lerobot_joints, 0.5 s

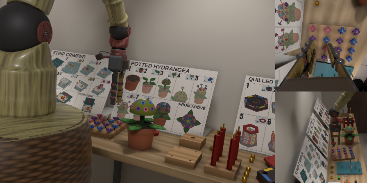R joints -29 23 29 89 0 40 83, 539 285 123, -1 -1 -100, -81 -59 2, 33. Torso joints 256. Base. Camera -255 -707 412, 67 72 -19, 74 -66 8
{"j1.pos": -29.2, "j2.pos": 23.0, "j3.pos": 28.6, "j4.pos": 89.2, "j5.pos": -0.1, "j6.pos": 39.8, "j7.pos": 83.3, "grip.pos": 25, "t1.pos": 255.8, "forward.pos": 0.0, "left.pos": 0.0, "turn_left.pos": 0.0}

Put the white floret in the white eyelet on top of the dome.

{"j1.pos": -32.3, "j2.pos": 30.1, "j3.pos": 28.9, "j4.pos": 83.5, "j5.pos": 0.5, "j6.pos": 37.6, "j7.pos": 92.7, "grip.pos": 25, "t1.pos": 255.8, "forward.pos": 0.2, "left.pos": 0.1, "turn_left.pos": 0.0}
